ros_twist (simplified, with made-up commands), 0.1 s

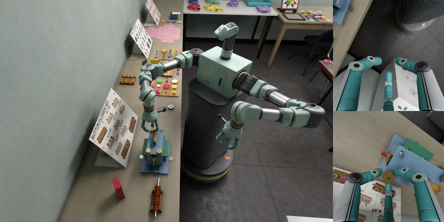R 582 -45 163, 2 9 -100, 75 66 8, 33, tips 0 -25 147, 21 12 147, -21 12 147. L 391 330 235, 4 -9 -100, -93 -37 -1, 36, tips 0 26 147, 22 -13 146, -23 -13 147. Base. Camera 1017 582 1056, -47 -54 -70, -75 66 0

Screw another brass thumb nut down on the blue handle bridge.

right_twist: {linear: {x: 0.000, y: 0.000, z: 0.000}, angular: {x: -0.01, y: -0.08, z: 0.35}}
right_gripper: {position: 0.033}
right_thumb: {thumb_x: 0.000, thumb_y: 0.000, thumb_z: 0.000}
right_index: {index_x: 0.000, index_y: 0.000, index_z: 0.000}
right_middle: {middle_x: 0.000, middle_y: 0.000, middle_z: 0.000}
left_twist: {linear: {x: 0.000, y: 0.000, z: 0.000}, angular: {x: 0.00, y: 0.00, z: 0.00}}
left_gripper: {position: 0.035}
left_thumb: {thumb_x: 0.000, thumb_y: 0.000, thumb_z: 0.000}
left_index: {index_x: 0.000, index_y: 0.000, index_z: 0.000}
left_middle: {middle_x: 0.000, middle_y: 0.000, middle_z: 0.000}
cmd_vel: {linear: {x: 0.000, y: 0.000}, angular: {z: 0.00}}
